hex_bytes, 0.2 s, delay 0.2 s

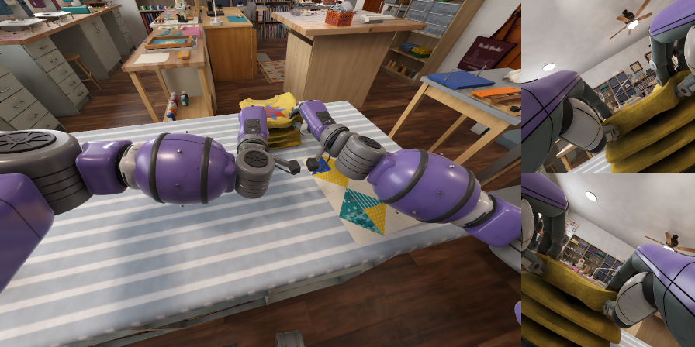R 95 282 441, -31 65 69, -20 -76 62, 0, tips 12 47 120, 19 61 125, 4 62 126, -12 55 122. L -6 281 420, 0 66 76, 7 75 -65, 0, tips 19 -45 122, 22 -62 126, 4 -58 126, -13 -52 122. Base. Head -9 49. Camera 360, 0 75 66, 100 0 0

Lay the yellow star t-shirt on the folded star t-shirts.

7F87ED7E17D97F77F1FFF80080080080080080080080080080080080081B8107E780E802802FFF800800800800800800800800800800800800800800800800800
